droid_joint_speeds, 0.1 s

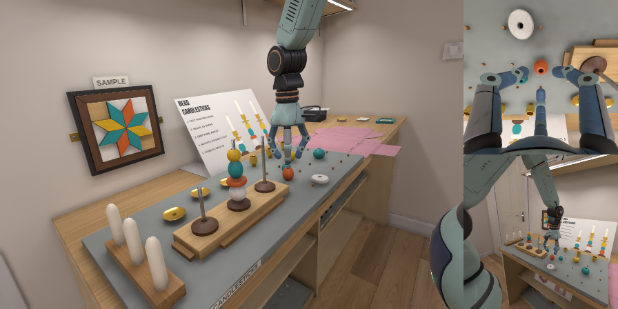R joints 16 27 116 4 31 -79, 406 -117 892, 0 1 -100, 50 87 0, 44, tips 0 -31 146, 26 15 146, -26 15 147. Torso joints 287. Base. Camera 87 421 1109, 68 -67 -31, -72 -69 -9

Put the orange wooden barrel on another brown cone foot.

[-0.01, 0.07, 0.02, 0.01, -0.09, 0.00, 0.69, 0.000, 0.000, 0.000, 0.000, 0.000, 0.000, 0.000, 0.000, 0.000, 0.000, 0.000, 0.000, 0.00]
